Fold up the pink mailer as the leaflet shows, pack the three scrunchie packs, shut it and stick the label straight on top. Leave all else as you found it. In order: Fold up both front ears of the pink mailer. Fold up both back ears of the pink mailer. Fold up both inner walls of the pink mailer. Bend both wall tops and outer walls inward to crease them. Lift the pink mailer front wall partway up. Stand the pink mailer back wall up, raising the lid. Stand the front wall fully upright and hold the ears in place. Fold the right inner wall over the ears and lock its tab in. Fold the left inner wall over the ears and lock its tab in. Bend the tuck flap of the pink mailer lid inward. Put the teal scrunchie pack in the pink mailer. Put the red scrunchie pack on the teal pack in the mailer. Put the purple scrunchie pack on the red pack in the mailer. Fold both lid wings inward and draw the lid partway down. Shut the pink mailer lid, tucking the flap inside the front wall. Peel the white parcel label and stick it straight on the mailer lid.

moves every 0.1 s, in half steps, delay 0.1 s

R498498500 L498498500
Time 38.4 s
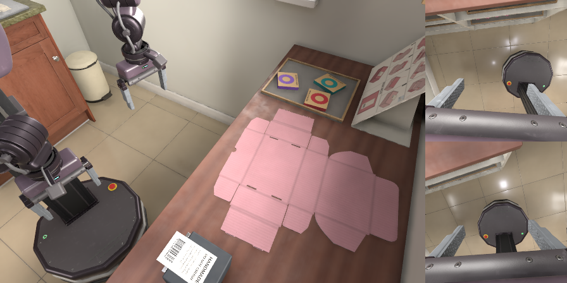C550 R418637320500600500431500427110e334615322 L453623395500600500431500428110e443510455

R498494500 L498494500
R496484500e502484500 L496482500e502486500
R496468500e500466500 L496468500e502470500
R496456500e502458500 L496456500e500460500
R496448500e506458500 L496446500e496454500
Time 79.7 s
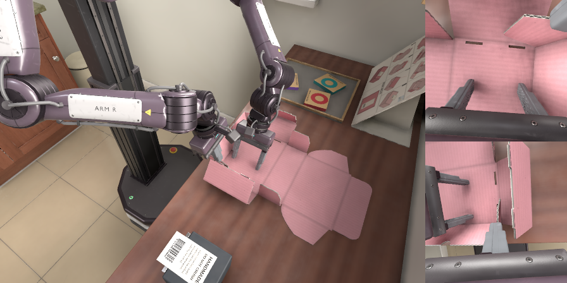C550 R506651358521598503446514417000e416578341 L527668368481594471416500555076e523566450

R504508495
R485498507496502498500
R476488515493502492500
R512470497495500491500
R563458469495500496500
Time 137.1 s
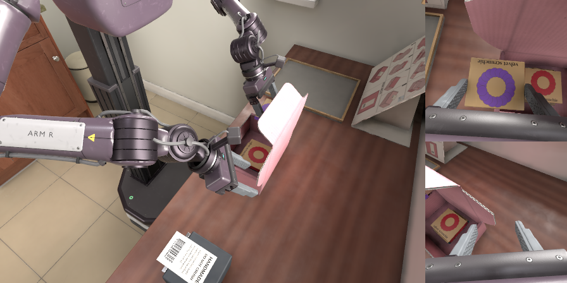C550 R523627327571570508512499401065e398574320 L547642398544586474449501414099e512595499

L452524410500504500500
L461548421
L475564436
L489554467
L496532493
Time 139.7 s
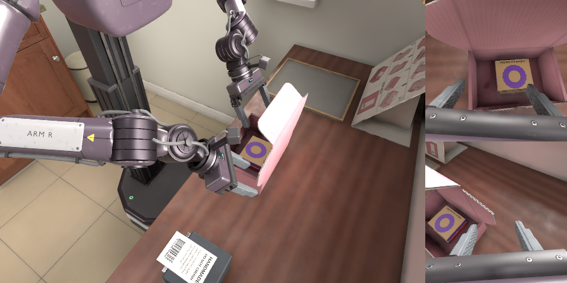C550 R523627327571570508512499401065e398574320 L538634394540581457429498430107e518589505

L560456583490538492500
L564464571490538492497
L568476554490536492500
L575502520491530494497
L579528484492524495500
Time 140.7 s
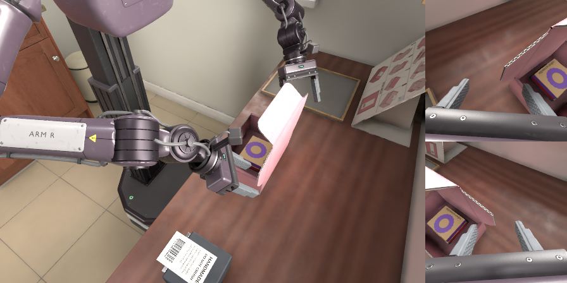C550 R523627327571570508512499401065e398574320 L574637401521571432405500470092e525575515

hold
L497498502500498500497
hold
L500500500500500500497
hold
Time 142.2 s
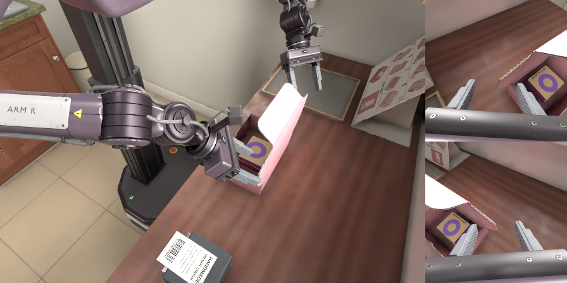C550 R523614327571570508512499401065e398561320 L573624402521571433405500470068e525562515

L497500499500500500497
hold
R498496501
R499498503
R512516512 L490500487499500498500
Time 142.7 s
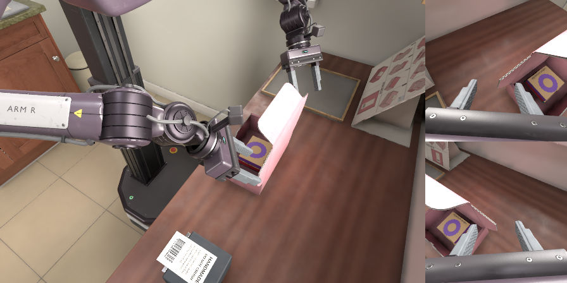C550 R523615327571570508512499401065e398561320 L573625401521571433405500470065e525562515

R528540523 L483504468
R538550531 L479508459
R538550531501498502500 L481508460
R518532526 L477504477
R495508522 L475498497
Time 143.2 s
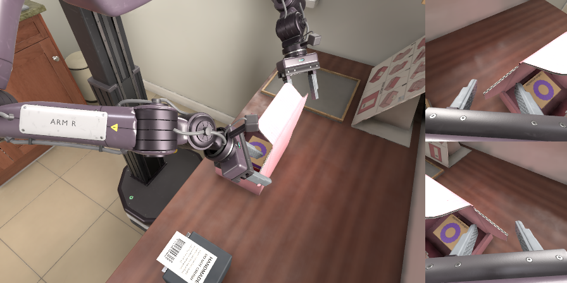C550 R531626334570571509513500401065e406570324 L569626392521571433405500470065e525567510

R477498521 L472496512
R470498520499502498496 L471498518497500499496
R471498518501506497500 L473500517496494500500
R475502517501514495491 L473504517495486499492
R478504518500518493500 L475504513493482497500
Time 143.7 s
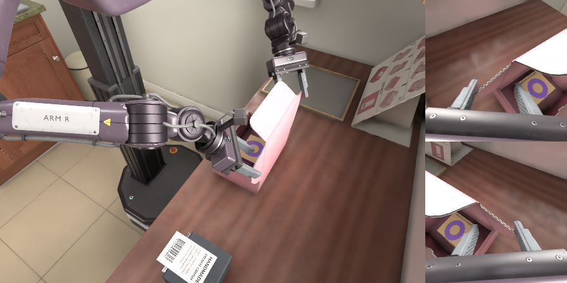C550 R525626339572569505507500400057e399570326 L561627396526569432406500465058e521566516

R480504521499520491494 L475504508493480497493
R486504523501522490500 L473504505491478496500
R489504528503524489493 L468504498488476496493
R492504533500526488500 L467504492490474495500
R497502534499528487493 L469504488490472495493
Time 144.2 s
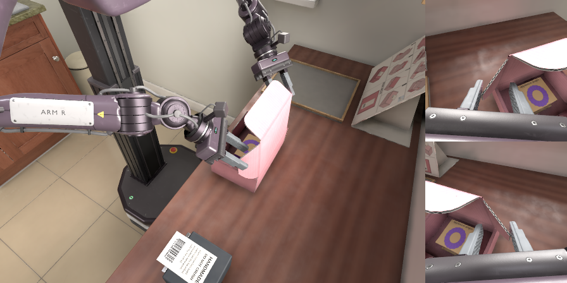C550 R521628344577563487484499401046e392574333 L555628397544562435417501444045e513571519

R501502532499530487500 L472504484490470495500
R504502530497530488494 L473502483490470492494
R509502530497530490500 L477500481490472492500
R511502526497528490467 L479500480493474492467e471546445
R511500522497522490500 L484500482496478493500e477538444
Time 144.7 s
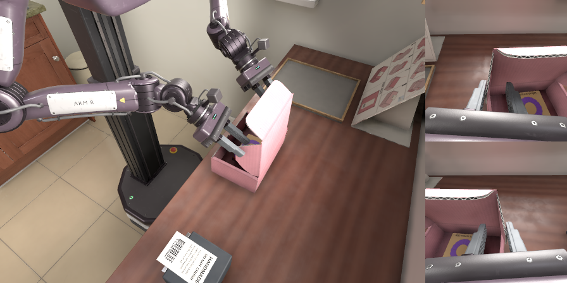C550 R522628351576555467460500408027e395584345 L549628394562554444433500426027e505581512

R509500515497516495500 L490500483497482495500
R502498503498518497500e529518529 L497498495496482498500
R496498498501518497500 L499498503496482500500
R496498498502512499500 L500498504498488501500
hold
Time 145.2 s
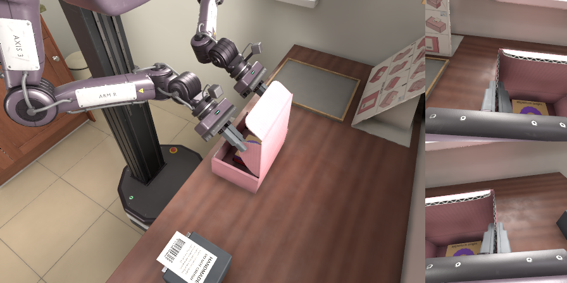C550 R522628351569552450441501419002e403591357 L549628394575551458451499413002e498589499

R498498501
hold
hold
hold
R499498503
R500496504 L497498499
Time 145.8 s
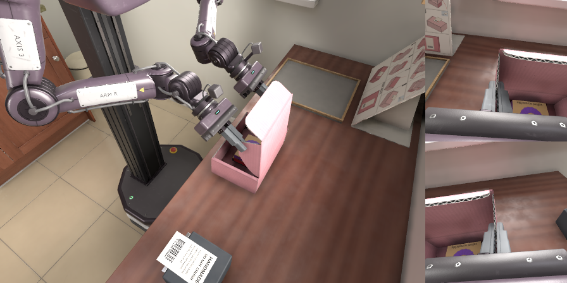C550 R522628351570552450442501419002e403591356 L549628394574551457450499413002e498589500

hold
hold
hold
R492504507497496495500 L490504503497500495500
R486510511495496491500 L484510508495498491500
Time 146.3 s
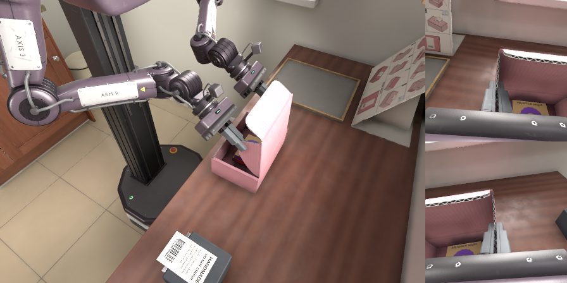C550 R522628351569552450441500419002e403591357 L549628394574552458451499413002e498589500

R477518516493496488500 L477518512491498489500
R474526518493498485500 L472528515490500487500
R473536521493498485500 L468536517491500489500
R475542520494498487500 L470542516491500489500
R477548516494498490500 L473548514491502489500
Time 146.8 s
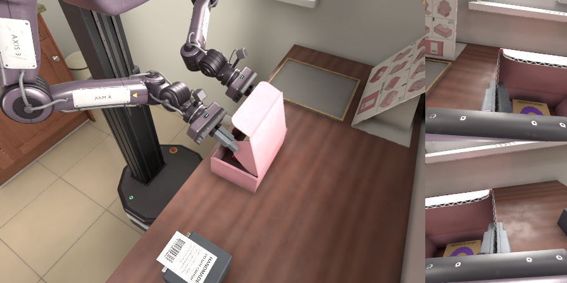C550 R517632354577536447443502418003e399590358 L544632397582536454452498412003e493590500

R481548514494498490500 L477548512492502491500
R487546513495498489500 L482546509493502492500
R492540510497498490519 L487540506494502494500
R497528507499498498500 L494526501499502498500
L497514499501502502500
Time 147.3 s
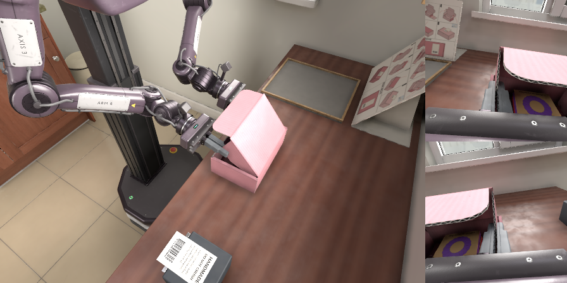C550 R512642357582519446444504417003e399592365 L539642400585519451451496413003e487592497

hold
hold
hold
hold
hold
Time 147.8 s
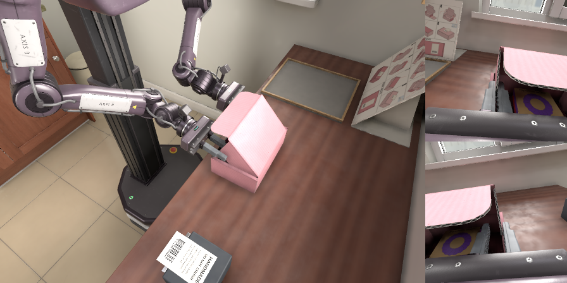C550 R512644358582521446444504417022e400592365 L539643400585518451451496413002e487593496

R496498500
R485496507
R474494516
R465490524e481496500
R460490519
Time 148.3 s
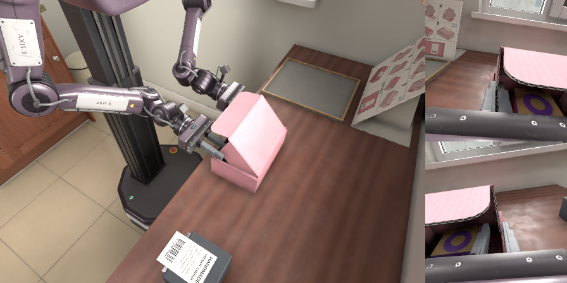C550 R509644359582521446444504417022e397592365 L539643400585518451451496413002e487593496

R459490476494496501500
R461490432487492506534
R478484425478482514500
R493478439466474521500
R506472452458468523500
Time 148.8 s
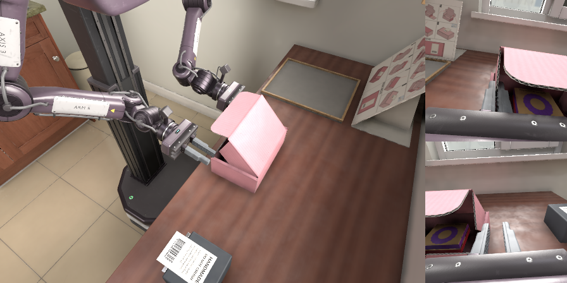C550 R500640350584521451451492413022e389585353 L539643400585518451451496413002e487593496

R510470463456466527500
R511462484454466528500e498442424
R512452509453464526500
R513440537453464526500
R514432557454466528500
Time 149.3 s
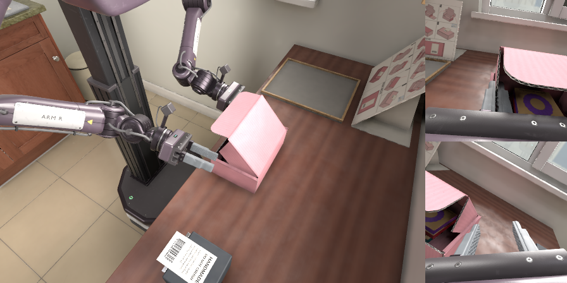C550 R503631343592526470488446416056e387570332 L539643400585518451451496413002e487593496

R513430567454466528500
R513434572455466525500
R519450582460470522500
R526468592466474521500
R532488602471478518500
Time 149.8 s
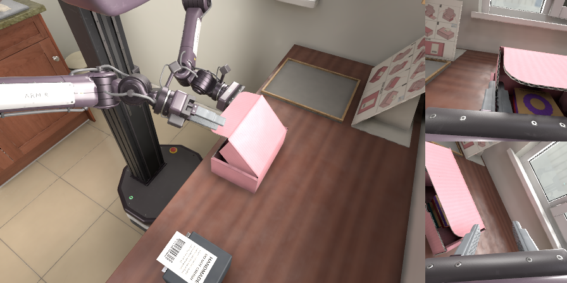C550 R507613364590542486531418452056e390567327 L539643400585518451451496413002e487593496

R539506607476482515500e560582557
R549524604483486510500
R553536587489490505500 L498506501502502503520
R535544549495496503500
R514544512
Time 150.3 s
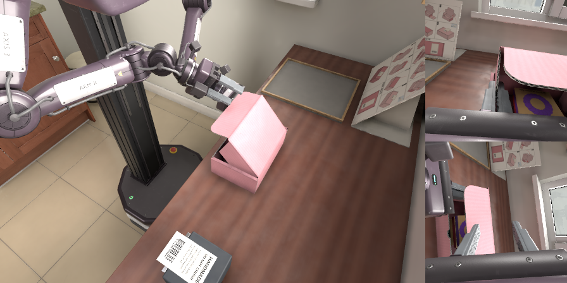C550 R519617388587549490544415471056e404584341 L539643400585518451450496413002e487592496

R502528496500500500500
L496504500
L486496508e504498507
L473494517e498498513
L464490522e489498516
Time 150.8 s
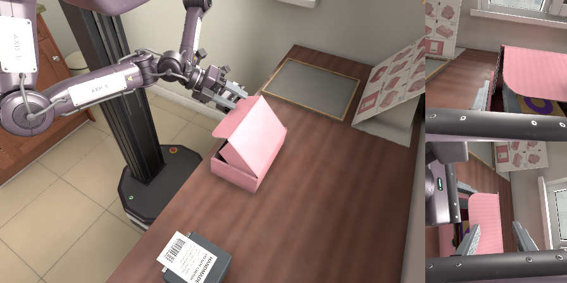C550 R521623390587549490545415472056e406586344 L538644400585520450450496413022e487592497

L464490529501498502540e487494522
L482494551500500504540e503484540
L506500571501502506540
L526504573506502513540
L536506563508502521540
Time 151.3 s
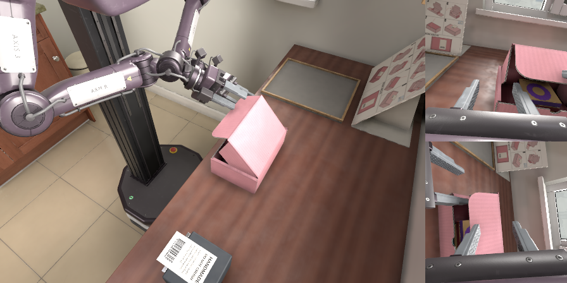C550 R521623390587549490545415472056e405586344 L533642414583525450450495414062e489586512

L546506540509504530540
L553504517511506533540
L555504490511506533538
L553508472511506533500
L543514462509506527500e547486488
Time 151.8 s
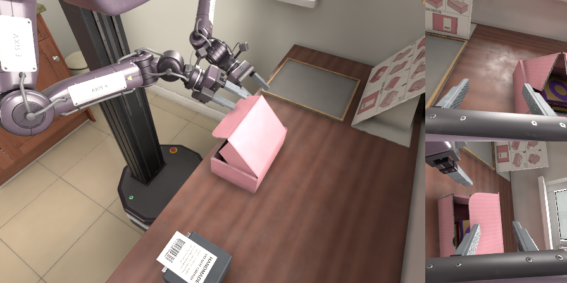C550 R521623390586549490545415472056e405586344 L546644420572549450449489415101e501576521

L528520462508504521500
L512514477506502513500
L500504493
hold
hold
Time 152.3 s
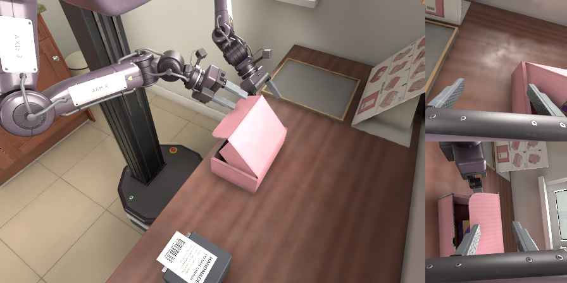C550 R521623390586549490545415472056e405586344 L553648413561563452449486415110e508574518

hold
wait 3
R497500499 L496498498
hold
hold
hold
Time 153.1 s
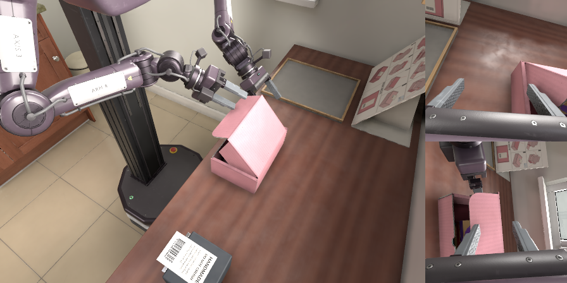C550 R521623390587549490545415472056e405586344 L553648413561563452448486416110e508575518

L495508496
L495520491500502500500
L496526493
R499504498 L496528498
R501522495502500503500 L497520502
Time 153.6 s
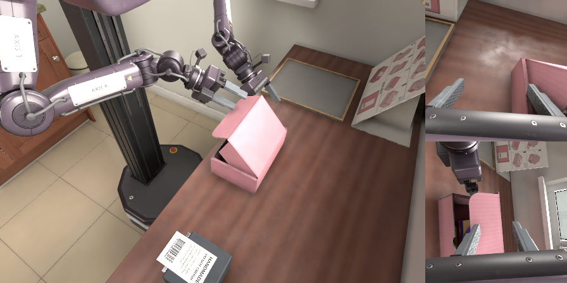C550 R521623390587549490545415472056e405586344 L553651411561563451448485416110e507576516

R506542491504500507500
R513546487506500510500
R518538487509500515500
R514532489511500519500
R513528490514500522500
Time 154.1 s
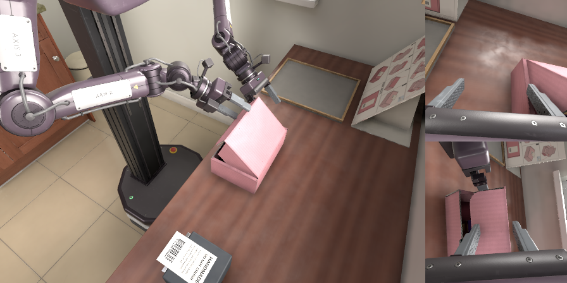C550 R524633388581558494553422467056e407586343 L553652412561561449448483416109e507577516

R511524491515500524500
R511520491516502526500
R505524492515500524500
R501526495512500520509
R498528497510500517500
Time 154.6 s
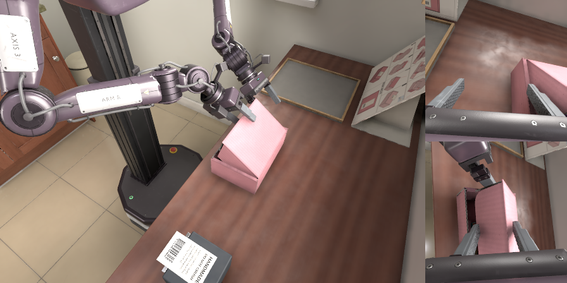C550 R526641386565576504569443457057e410587345 L553652412561562450448483416110e507577516

R496528500507500512500
R484520508504500507500
R476510515
R478514514 L492514502
R488522507
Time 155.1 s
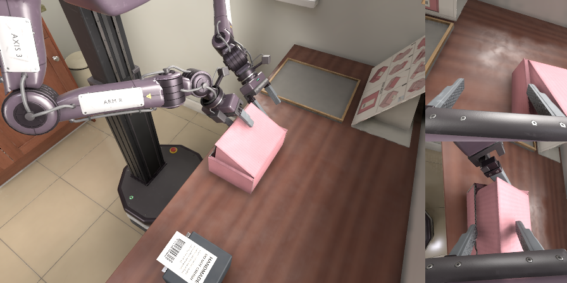C550 R523645388561579506572448454067e409588346 L553652411560562449448483417110e507577516

R493528504
R497530502
R500528500
R500526500
R500522500
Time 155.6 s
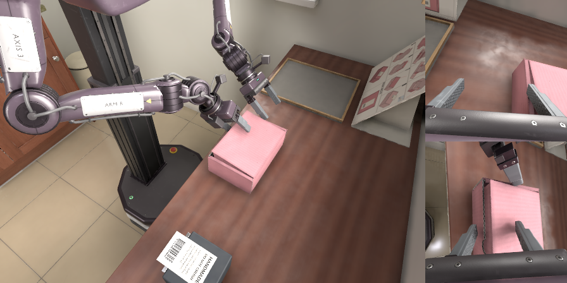C550 R522652388561579506573448455066e409588347 L553652411561561450448483416110e507577516

R500518500
R500510500
hold
hold
R497484502 L493498504
